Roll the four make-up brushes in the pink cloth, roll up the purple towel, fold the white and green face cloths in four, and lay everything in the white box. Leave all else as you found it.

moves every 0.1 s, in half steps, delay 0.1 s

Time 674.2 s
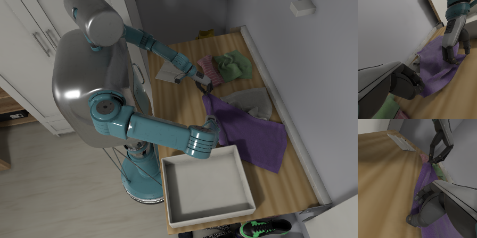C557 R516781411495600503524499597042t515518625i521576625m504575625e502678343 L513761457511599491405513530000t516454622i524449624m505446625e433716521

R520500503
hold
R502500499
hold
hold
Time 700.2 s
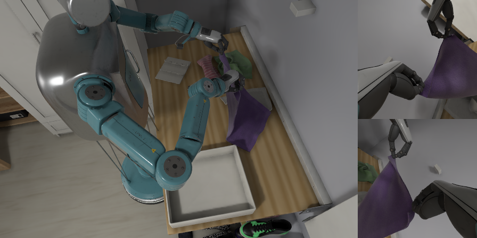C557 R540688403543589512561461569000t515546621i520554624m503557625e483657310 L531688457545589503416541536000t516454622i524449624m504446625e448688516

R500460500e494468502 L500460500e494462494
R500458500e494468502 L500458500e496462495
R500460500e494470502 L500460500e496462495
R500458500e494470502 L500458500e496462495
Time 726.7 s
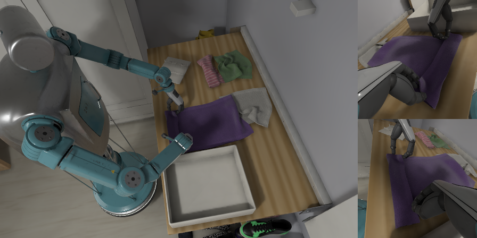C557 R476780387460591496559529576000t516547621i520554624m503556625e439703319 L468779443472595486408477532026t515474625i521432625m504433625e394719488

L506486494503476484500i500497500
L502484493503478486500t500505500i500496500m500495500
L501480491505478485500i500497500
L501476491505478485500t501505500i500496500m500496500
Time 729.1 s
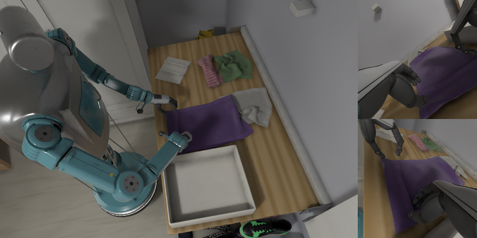C557 R476775389469595504571520568023t515528624i521566625m504566625e437702312 L463770437527596492405525480039t515480625i521427625m504426625e367731479

R487478507507530478500t500498500i500502500m500502500 L490500495500500500500
R487486507506528481500t500496500i500503500m500503500 L490502497i500499500
R487494505506528481500t500498500 L490504497
R484500504505528479500t500497500i500503500m500503500 L492504496
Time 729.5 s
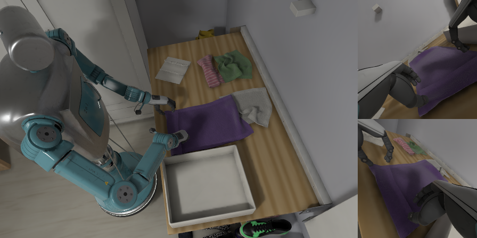C557 R474772391485598513585506552029t515525624i521569625m504569625e431706307 L461771436527596492405525480039t515480625i521426625m504426625e365732479

R478502504505530477500 L492504494
R473504503505530477500t500497500i500503500m500503500 L490506497e495498504
R470504504505532477500 L490506497e495498504
R469506503503530478500t501498500i500502500m500502500 L492508496
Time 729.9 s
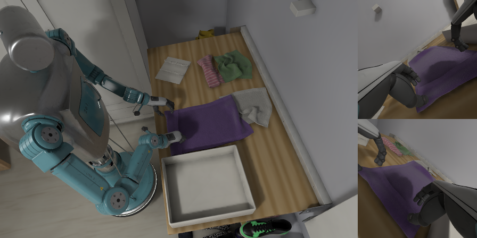C557 R469773392507598518595488530035t515522624i521572625m504572625e420715306 L459772435527596492405525480039t515480625i521426625m504426625e364732479

R472506504501528478500t501498500 L492510496
R475506502500522481500i500501500m500501500 L495510498
R480508503501518485500 L495512498
R487512500501510491500t500499500 L497516497
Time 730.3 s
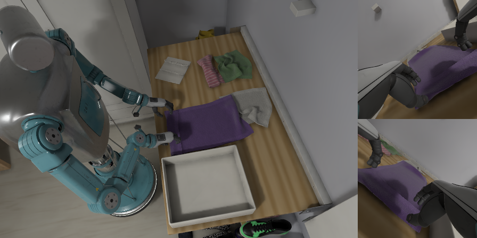C557 R465774392520596517596477516038t515520624i521573625m504573626e410722310 L458774435527596492405525480039t515480625i521426625m504426625e363732478

R494518500499504496500 L499520498
R500526500498502501500e503504508 L503528501499500503500
R503534501499500504500 L504534501498500507500t500499500i500501500
R507532502500500506500 L504532501
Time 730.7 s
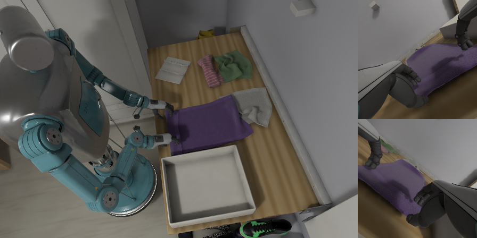C557 R464779392521596516596477514038t515520624i521573625m504574626e409724311 L458779435525597492405523480039t515480625i521426625m504426625e364732477

R504526501498498507500 L504524501499502504500
R503514501 L503514501
hold
hold
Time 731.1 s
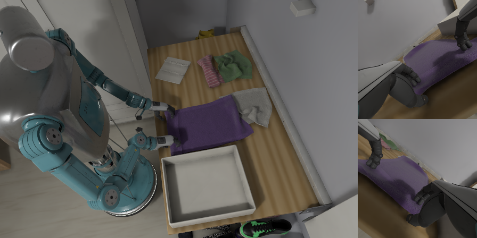C557 R465782392518597516597480515038t515520624i521573625m504574626e410724312 L459782435523597491404521481038t515479625i521427625m504426625e365732477

hold
hold
R502502499499500503500t500501500m500499500 L502502499501500504500m500501500
R502502499499500504500t500502500i500498500m500498500 L502502499500500506500t500498500i500502500m500502500
R504502499499500504500t500504500i500497500 L504502501500498506500t500496500i500503500m500501500
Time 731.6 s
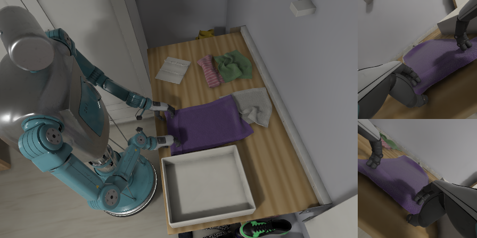C557 R465783392516597515597481515037t515521624i521573625m504573626e410724313 L459783435520598491404518481037t515479625i521427625m504427625e366732477

R504500499499500504500t500510499i500494499m500497499 L504500501t501491498i500506499m500503499
R504500501t501515497i499490498m500494498 L504500501t501485497i500509498m500505499
R504500501500500500500t501515497i499490498m500494499 L505500502499500498500t501486497i500509498m500505499
R505500502501500497500t500497501i500501501m500499501 L505500502t501487497i500508498m500505499
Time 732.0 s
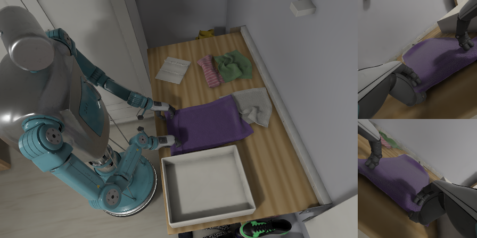C557 R466783392515598515597483515014t516536622i520562624m504567624e411724313 L460783435519598491404517480015t516464622i521437624m504432624e367732476

R505500502501500496500t499496502i501500502m500497501 L505500502501500497500t499505502i500499502m500502501
R504500501t499494502i501504502m500501501 L506498500501500497500t499507503i500498502m500503501
R504500501499500498500t500506499i500495499m500497499 L506498500501500496500t499505503i500500502m500503501
R506500500501502497500t501516495i499490496m500494498 L506500500m500504500
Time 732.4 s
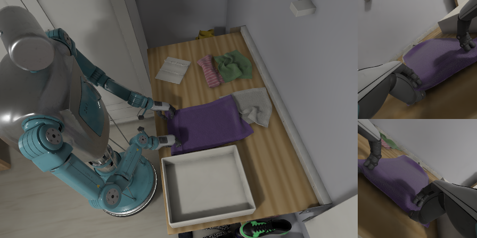C557 R467783392517597515597481515017t516533624i521563625m504566625e411724313 L461782435522597492404520480017t515469624i521437626m504436625e367732476

R507500502t502519494i499487496m500493498 L504500501t500495499i500504499m500501500
R504500501499500498500t501514495 Lt501487496i500509497m500504499
R503498501499500498500 L503500501499500498500t501482494i500512496m500506498
R502500499t501509497i500493498m500498500 Lt501486495i500508497m500505498
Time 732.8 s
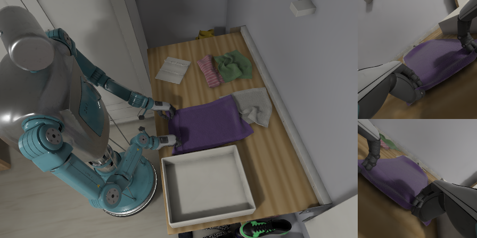C557 R468782393518597515597479514002t516542621i521558623m504560623e411724314 L462782435523597492404521480003t516460622i521443624m504441624e367732476

Rm500498500 Lt500491497
Ri500492498m500497500 Lt500493498i499505499m500501500
Ri500493498 Lt500495498i499504499m500500501
Rt500506498i500494498m500499500 Lt500496499
Rt500504499i500495499 Lt500497499i500503499
Rt499502500i499497500m500501501 Lt500499500i500502500m500499500
Rt500506498i499495498m500499500 Lt500496499i500504499m500501500
Rt500509497i499493497 Lt501490497i500507498m500502499
Rt500510497m500497499 Lt501488496i500508497m500503499
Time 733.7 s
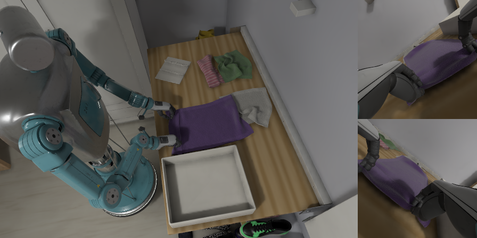C557 R468782392519597515597479514001t516542622i521557624m504558624e411724314 L462782435523597492404521480003t516461623i521443625m504442624e367732476

Lm500503499
hold
Ri500491498
Lt500489496
Ri500491497
Rt500510496i499491496m500498499
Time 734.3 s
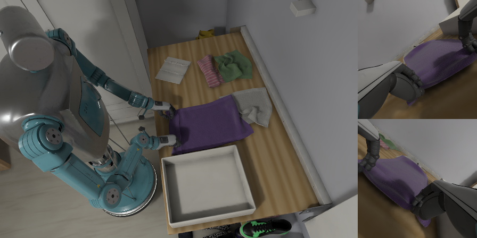C557 R468782392519597515597479514000t516542623i521557625m504556624e411724314 L462782435523597492404521480002t516460623i522443625m504443624e367732476

R500500500i499491497 L500500500
R501494502500498500500 L502494499501500502500
R503486501501498502500 L504486501
R507478502499498504500 L507476502501502504500i499509497
R510472503499496504500 L509470501499504504500e521492516
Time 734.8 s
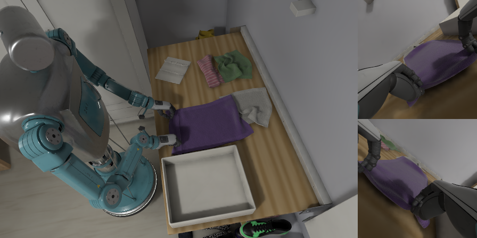C557 R469779393517597516597481516000t516542623i521557625m504556623e412723313 L463779436521598492404519481001t516460623i522443625m504443624e368732477

R512470504498496505500 L511470502500504506500
R516472503498498507500 L514472503499502509500t501489496m500502499
R518474502499498509500 L516474503499500509500
R520476501497498510500 L518476502499500509500
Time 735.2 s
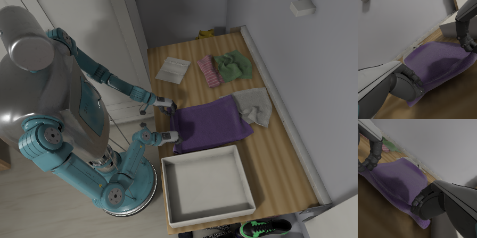C557 R472773393511598515597486518000t516542623i521557625m504556623e417721313 L465773436515598491403513482001t516460623i522444625m504443624e373730479

R523476505498500511500e534480507 L522476503498502511500
R525478506498500513500 L527478503498502513500
R530480506497500516500 L530482506497500514500
R532486506497500516500 L530486506497498514500
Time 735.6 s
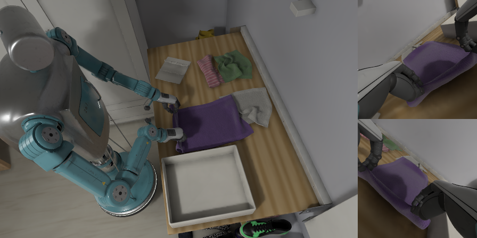C557 R477769394501599513598496518000t516542623i521557625m504555623e424717315 L470769437506599489402504482001t516460623i522444625m504443623e381728479

R532492506498500513500t501511496 L532492506498498513500
R532498506498500513500 L532498506498500513500
R534502505498500511500 L532502506498500513500
R534504505498500511500m501498500 L534504507498500511500
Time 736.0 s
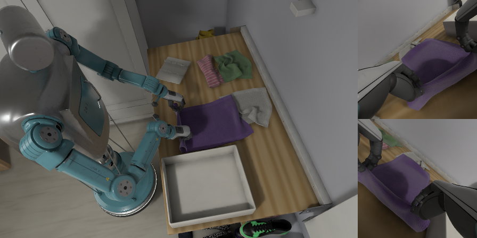C557 R483769395493599511598505518000t516542623i521557625m504555623e429714319 L476769438497599488402495482001t516460623i522444625m504444623e390726477

R532508506498500511500 L534508505498500511500t501488496
R532510506498500511500 L532510506498500511500
R530512506498500511500i500490497 L527512505498500511500
R527514505498500511500 L525514506498500511500m500502500
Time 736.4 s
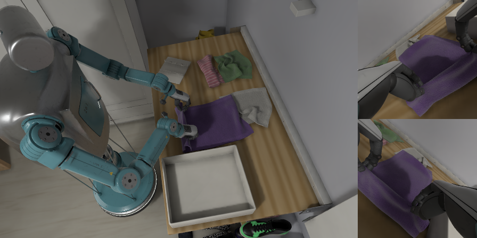C557 R489771397485598510597513518000t516542623i521557625m505555624e433712325 L482771439489598486403486482001t516460623i522444625m504444623e398722474

R525518504498500511500 L523520505498500513500i499509497
R522522503498500513500 L520522503498500513500
R518522502500500511500t500512495i499491496 L513520502497500510500t501487495
R511518502498500507500m500498499 L509516501498500507500i499510497m500502499
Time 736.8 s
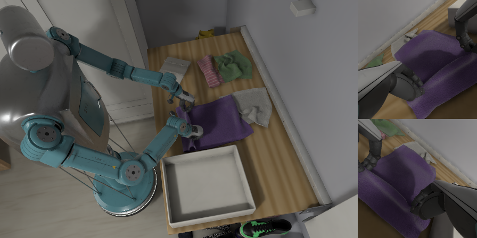C557 R493775397475597508596523518000t516541623i521556625m505555624e436710332 L486775440479597484404477483001t516460624i522444625m504444624e404719471

L503510501
hold
R500500500500502500500
Lt501486495
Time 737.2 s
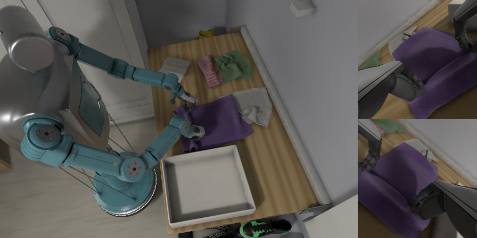C557 R494776397475596508596524517000t516542623i521556625m505555623e437710333 L486776440479596484405476483001t516461624i522445625m504445624e405718470

hold
Lm501502499
hold
R497496499 L498496501
R492490496501500497500 L496490499501500496500
R485482495502500493500 L489482498501500491500
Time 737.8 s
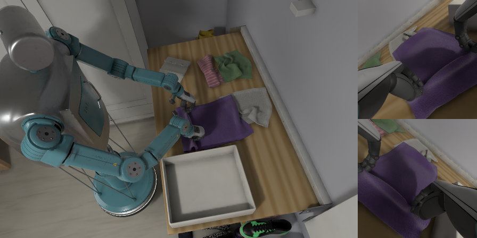C557 R493775397475597508596523517000t516542623i521556625m505555623e436710332 L486775440480597484404477483001t516460624i522444625m505445624e404719471

R477476495502500489500 L477476495502500489500
R471476496502500487500 L471474496502500487500
R466482493501500485500e483508459 L468480494501500485500
R464486494503500484500 L466486495503500484500e458518524
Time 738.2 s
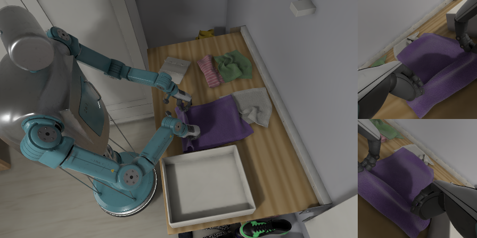C557 R488770396485598509598513517000t516542623i521556625m505555623e433712325 L481770439489598486402487482001t516460624i522444625m505445624e397723475

R459490493503500486500 L463490492503500486500e457516522
R459492493503500486500 L461492493502500487500
R459494493502500487500 L459496493502500487500
R461500493502498487500 L459500493502500487500
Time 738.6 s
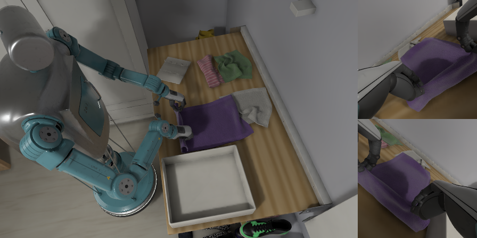C557 R480769395495599512598503517000t516542623i521557625m505555623e428714318 L473769437500599488402498482001t516460624i522444626m505444624e387726478

R461508493502498487500 L461508493502500487500
R462516495502500487500 L463514492502500487500
R464522496502500489500 L464522494504500488500
R468526494502500489500 L468526494502500489500
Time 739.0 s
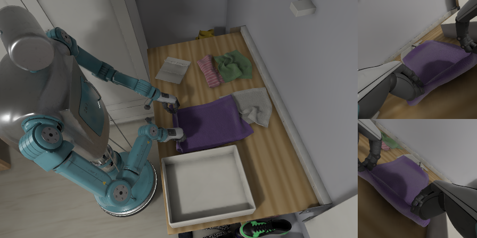C557 R472772393506599513598492518000t516542623i521557625m505555624e421718314 L465772436510599490402508482001t516460624i522444626m505444624e377729479

R472526493502500489500 L471526496502500489500
R475528496503500490500 L473528495501500491500
R478530497501500491500 L475532494501500491500
R482530498502500493500 L480530497502500493500
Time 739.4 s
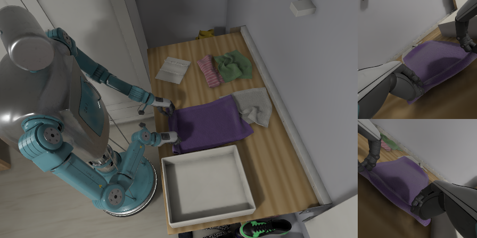C557 R467778392512598515597485518000t516542623i521557625m505555624e415721312 L460778435517598491403515482001t516460624i522444626m505444624e369731479

R487526498501500496500e489506500 L484524497502500495500
R493516498 L491516499501500497500
R497508499499500498500
L500502500
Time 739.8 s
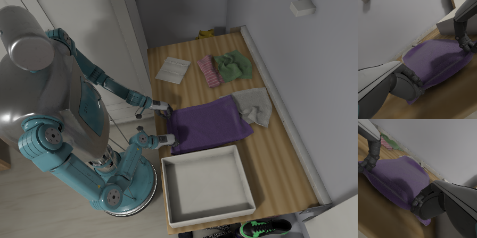C557 R466781392514598515597483518000t516542623i521557625m505555624e413722312 L458781435519598491403517482001t516460624i522444626m505444624e366732478

hold
hold
R500500500502502499500t500510497m500498500 L500500500499500498500t500490497i499509497m500502500
R500498500501502497500t500509497i499491497 L500500500501500496500t500491497i499508497m500501500
R501496502501502496500t500505498i500494498m499500500 L501498502501498496500t500494498i499505498m499500500
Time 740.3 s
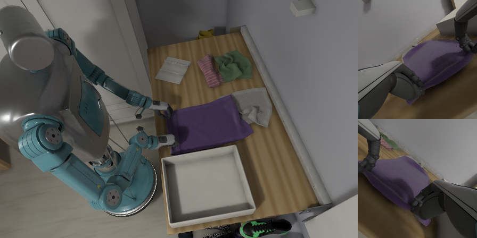C557 R466781392515598515597482517000t516542623i521557625m505555624e412722312 L458781435520598491403518482001t516460624i522444626m505444624e366732478

R501496502501502496500t499498500i500499499m500503500 L500498500501498496500t500501500i499501499m499498501
R501498502501504497500t499490501i500505500m500507501 Lt499508501i500495500m500494501
R502496499t499492501i500503500m500504501 L500498500499498498500t500506501i500498500m500497501
R502496499t500488501i500509501m500507501 L502496499t500511500i500492500m500493500
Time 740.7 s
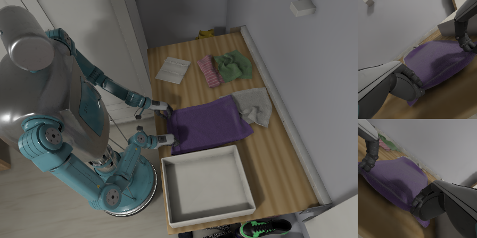C557 R466780392518597516597480515010t515535624i521559625m504560625e412723312 L458780435522597492404521481010t515465624i521441626m504440625e365732477

R502496499t500496500i500503500m500503500 L504496501t500503500i500498500m500499500
R503498501499500503500t500493500i500507500m500507500 L504496501499500503500t500506500i500494500m500494500
R503496501498500507500t500498500i500502500m500502500 L507496502498502507500t500501500i500498500m500498500
R504496501498498511500t500493500i500507500m500507500 L509496501498502511500t500507500i500493500m500493500
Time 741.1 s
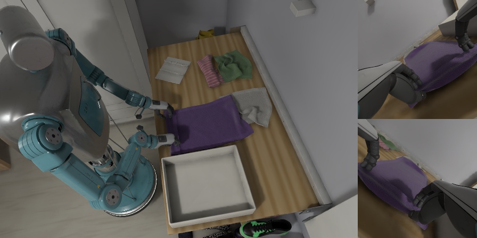C557 R466779392515598515597482515023t515528624i521566625m504566625e413723313 L459779435521597491404519481021t515471624i521435626m504435625e366732478

R506496500498498513500t500497500i500502500m500502500 L511496500499502515500t500502500i500499500m500498500
R505496502497498516500t500493500i500507500m500507500 L511496502498502518500t500507500i500494500m500494500e538492510
R505496502496498518500t500498500i500502500m500502500 L511496502496502518500t500502500i500499500m500499500
R505498502498498518500t500495500i500505500m500505500 L511498502497502516500t500507500i500493500m500493500
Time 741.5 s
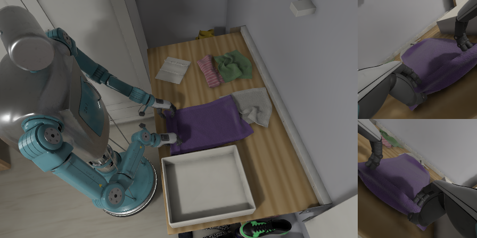C557 R467778393503599513598495517034t515522624i521571625m504571625e417721313 L461779435507599488402505482031t515476624i521430626m504430625e373731479

R504498501498498513500 L509498501498502513500t500507500i500493500m500493500
L504498501499502509500
R502498499499500503500
R500500500
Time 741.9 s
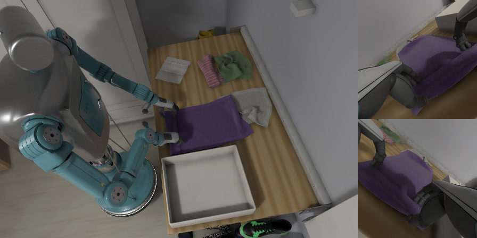C557 R467778393498599512598500517040t515520624i521574625m504574625e419720314 L462778435502599488401500483044t515483624i521424626m504424625e376730479

hold
hold
R497500499t500498500i500501500m500502500 L497500499t500503500i500497500m500497500
R496500499t500497500i500503500m500503500 L495500498t500502500i500498500m500498500
R493500498t500496500i500504500m500504500 L491500499499498498500t500506500i500494500m500494500
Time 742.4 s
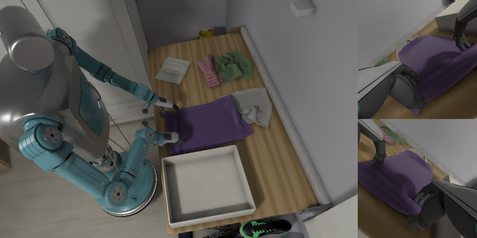C557 R467778393498599512599500517042t515518624i521575625m504576625e418720314 L461778435502599488401500483048t515485624i521422626m504421625e376730479

R491500499502500499500i500503500m500502500 L489498498t500502500i500498500m500498500
R490500497501500497500t501497500i500503500m500503500 L489498498501498497500t500507500i500494500m500494500
R493498498 L489500498t500502500i500498500m500498500
R493500498501500497500t500497500i500503500m500503500 L489500498501500497500t500507500i500493500m500493500
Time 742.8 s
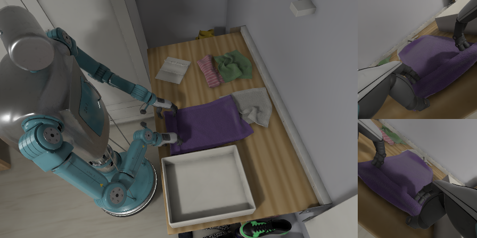C557 R465778392499599513598499517050t515515624i521579625m504580625e417720313 L459778434504599488402502482058t515490624i521417626m504416625e373730479

R493502498501500496500 L491502499t500502500i500498500m500498500
R493510498501500496500t500498500i500502500m500502500 L494510500501500497500t501506500i500494500m500494500
R496516499501500496500 L496518499501500496500t501503500i500498500m500498500
R498518501501500496500 L496520499t500504500i500496500m500496500
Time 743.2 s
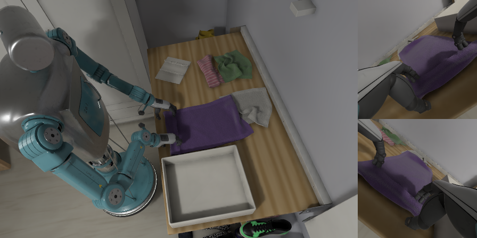C557 R464780392502599513598496517054t515513624i521581625m504582625e415721312 L458780434506599489402504482068t515495625i521411626m504411625e371731479

R498516501 L497516499501500497500t500502500m500498500
R498510501501500497500 L500508500
hold
hold
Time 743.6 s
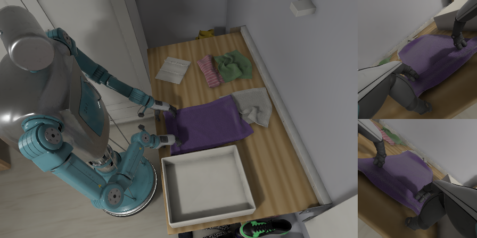C557 R464782392504599514598494517054t515513624i521581625m504582625e414722313 L457782434507599489402505482072t515496625i521410626m504410625e370731478

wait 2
L498500501t500499500m500501500
R499500498t500501500i500499500m500498500 L494500500499498498500t500495500i500502500m500502500
R497500499t500505500i500497500m500499500 L491502499t500497500i500504500m500503500
R496502499t500502500i500498500m500498500 L489502498t500496500m500505500
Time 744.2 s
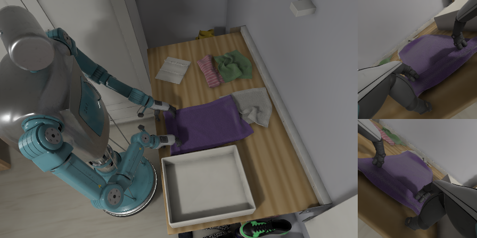C557 R464782392504599514598494517052t515514624i521580625m504581625e414722312 L456782434508599489402506481067t515493625i521411626m504411625e369731478

R493502498499502498500t500503500i500498500m500499500 L489500498t500497500i500504500m500505500
Rt500507500i500496500m500497500e501498497 L489500498499500498500t500496500i500504500m500505500
R494500500t500500501i500499500m500499500 L489500498t500496500i500504500m500505500
R496500499t500504500i500496500m500498500 L489502498t500496500i500504500m500505500
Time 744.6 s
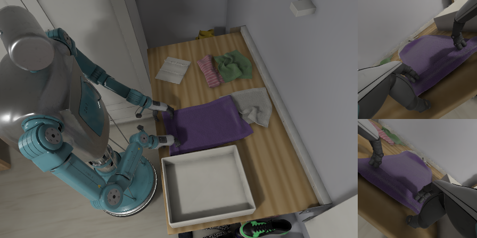C557 R463782392505599513598493516044t515519624i521577625m504579625e414722312 L454782434509599489402507481059t515490625i521416626m504416625e367732479

R493500498t500499500i500499500m500498500 L489500500t500496500i500504500m500505500
R495500498499500498500t500503500i500498500m500499500 L489500500499500498500t500499500i500501500m500501500
R496500499t500507499i500496499m500497499 L491500499t500494499i500504499m500503499
Rt500499500i500499500m500499500 L493502498t500497500i500503500m500503500
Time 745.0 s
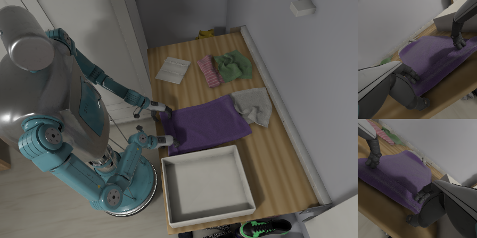C557 R462782391506599513598492516041t515521624i521575625m504578625e413722312 L452782433510599488402508481052t515486624i521420626m504419625e365732479

Rm500497500 Lt500495500i500504500m500503500
Lt499500500i500501500
Ri500501500m500499500 Lt500501500
hold
Lt500501500m500501500
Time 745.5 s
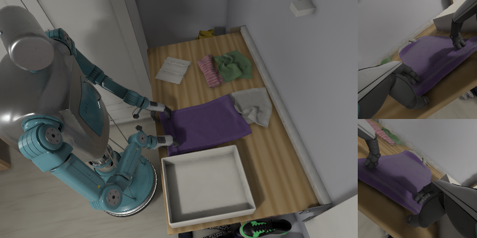C557 R461782391506599513598492516042t515518624i521575625m504575625e413722312 L452782433510599489402508481047t515484624i521422625m504421625e364732479

Rm500499500
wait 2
R498498501501500496500 L498498501501500497500m500502500
R497496499503500490500t500501500 L498496501504500492500t500499500m500501500
R496496499503502486500i500499500 L496494499504498488500i500501500m500501500
R497496499503502484500t500502500i500498500m500498500 L493494498503498486500t500497500i500502500m500503500
R496498499503502484500t500504500i500497500m500499500 L493496498503498484500m500502500
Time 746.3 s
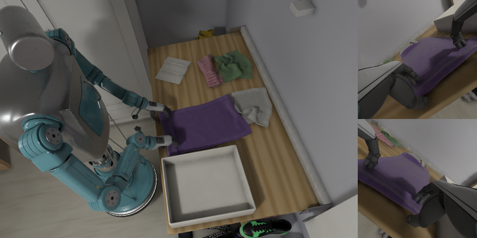C557 R461781391513598515598485515041t515519624i521575625m504575625e410723311 L451781433516598491403514481046t515484624i521423625m504423625e361732478

R496500499503502484500t500502500i500498500m500498500 L494500500503498484500t500493499i500504499m500503499
R496504499t500502500 L493502498502500489500t500496500i500504500m500503500
R498504501501500497500t500506499i500496499m500497500 L496506499501500497500i500502500m500502500e497500503
R500506500499498504500t499500500i500499500m500501500 L500508500499500504500t500500501i500500501e511498507
